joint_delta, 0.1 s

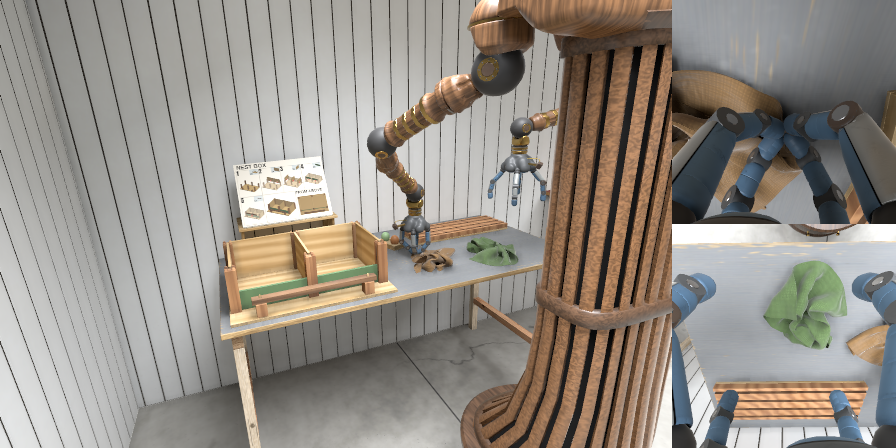R joints 59 82 -114 130 67 -77 32, 481 -222 279, 0 0 -100, 72 69 0, 180, tips 0 -99 179, 100 0 179, 0 100 179, -100 0 179. L joints 28 68 -122 72 75 -54 -71, 677 150 24, 0 0 -100, 59 80 0, 7, tips 0 13 173, 9 -3 172, 0 -13 172, -11 2 172. Torso joints 533. Base. Camera -762 952 683, 92 -27 -30, -30 -95 -7

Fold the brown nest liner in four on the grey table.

R500500500500500500500501t500500500i500500500m500499499r500500500 L505508503514500493505493t500481487i473503479m500529478r528498478 B500500500
